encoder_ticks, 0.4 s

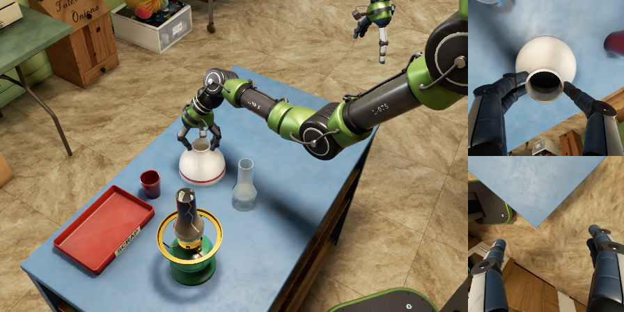R joints -15 72 4 11 -115 16, 682 -39 287, 0 0 -100, 100 0 0, 126, tips 0 -75 146, 12 74 147, -12 74 147. L joints 28 27 60 -34 -66 -118, 574 547 111, -1 -2 -100, 14 99 -2, 49, tips 0 32 145, 12 -34 146, -12 -34 146. Torso joints 766. Base. Camera -341 735 1062, 65 -21 -73, -29 -96 1
1876,2870,2093,2168,741,2232,126,0,-75,146,12,74,147,-12,74,147,2369,2360,2727,1664,1301,703,49,0,32,145,12,-34,146,-12,-34,146,766,0,0,2048

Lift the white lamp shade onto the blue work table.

1876,2868,2097,2169,739,2233,126,0,-75,146,12,74,147,-12,74,147,2370,2362,2713,1661,1314,711,46,0,33,145,12,-35,146,-12,-35,146,766,0,0,2048
